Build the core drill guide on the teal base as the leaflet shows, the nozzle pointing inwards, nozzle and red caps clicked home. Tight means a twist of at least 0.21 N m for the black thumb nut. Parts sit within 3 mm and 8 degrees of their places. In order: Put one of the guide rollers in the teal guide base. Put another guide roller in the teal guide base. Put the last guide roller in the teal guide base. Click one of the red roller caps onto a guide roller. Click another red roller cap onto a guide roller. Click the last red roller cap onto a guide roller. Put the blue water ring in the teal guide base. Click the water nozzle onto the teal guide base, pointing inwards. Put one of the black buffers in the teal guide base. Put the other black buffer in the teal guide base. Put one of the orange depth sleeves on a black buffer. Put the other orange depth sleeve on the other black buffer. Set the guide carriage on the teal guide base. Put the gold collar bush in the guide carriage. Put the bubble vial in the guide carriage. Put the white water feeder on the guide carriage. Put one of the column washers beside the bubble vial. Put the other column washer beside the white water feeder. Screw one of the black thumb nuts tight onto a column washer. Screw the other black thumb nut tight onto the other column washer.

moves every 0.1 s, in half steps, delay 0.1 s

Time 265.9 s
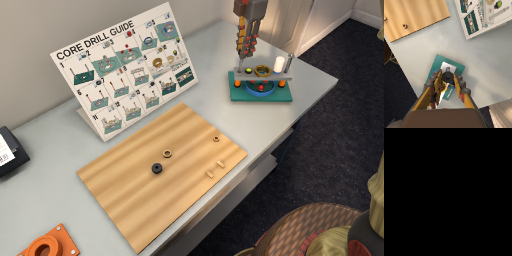C551 R537630441500600500489500599030e559521345

R497494497500618500500
R497494497501618501500
R497494497501618501500
R497494497501616501500
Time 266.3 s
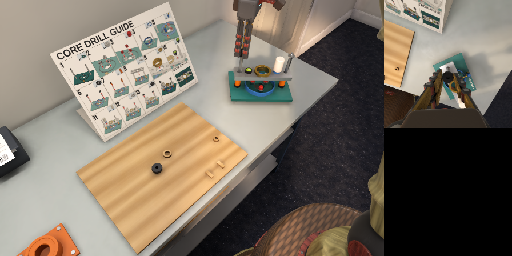C551 R537630441500600500558500581030e559522345

R497494497501616501500
R499494499501618501500
R499494499503618500500
R499494499501618499500
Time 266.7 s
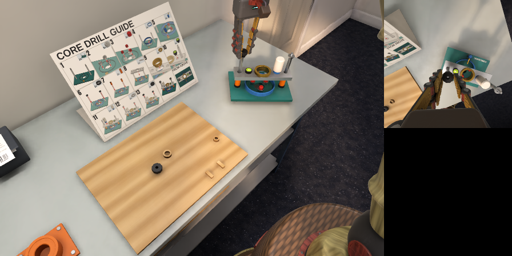C551 R537630441500600500599500512030e559522345

R499494499500618500500
R499494499500618500500
R499494499503616500500
R499494499503616500500
